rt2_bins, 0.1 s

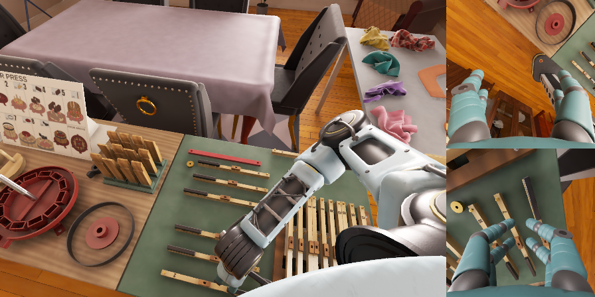R 197 -96 82, 1 -1 -100, -54 84 -1, 16, tips 18 -16 131, 19 16 131, -19 17 131, -19 -17 131. L 339 408 371, 0 0 -100, 0 -100 0, 112, tips 19 66 131, 19 -66 131, -19 -66 131, -19 66 131. Base. Camera 121 -30 729, 56 -25 -79, -41 -91 0

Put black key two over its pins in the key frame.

0 130 142 126 127 129 144 217 128 128 128 128 128 128 128 128 128 128 128 128 128 128 128 128 128 128 0 128 128 128 128 128 128 128 128 128 128 128 128 128 128 128
